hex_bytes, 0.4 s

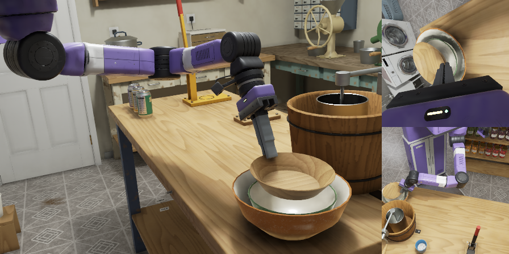R 150 326 792, 16 85 -49, -30 52 80, 2. Camera 463, -2 30 95, 100 8 0

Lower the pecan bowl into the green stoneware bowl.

7F38D996182E7D483CFFF
